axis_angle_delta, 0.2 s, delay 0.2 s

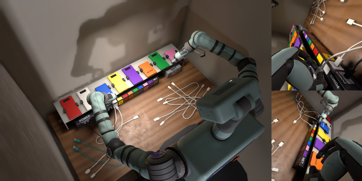R 498 -267 1043, 8 -2 -100, 26 97 0, 11, tips 14 22 90, 14 56 91, 5 37 63. L 570 166 896, 28 -2 -96, 2 100 -2, 3, tips 16 -28 90, 15 -48 91, 5 -38 53. Base. Camera -61 446 2074, 44 -32 -84, -56 -83 2

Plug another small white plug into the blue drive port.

right position: 0.0 0.0 0.0; gripper: 1.1; thumb: 0.0 0.0 0.0; index: 0.0 0.0 0.0; middle: 0.0 0.0 0.0
left position: 0.4 0.1 0.1; rotation: -0.03 0.01 -1.00 6.1; gripper: 0.1; thumb: 0.1 -2.2 -1.4; index: 0.5 1.9 -1.5; middle: 0.0 0.0 0.0
base: 0.0 0.0 0.0
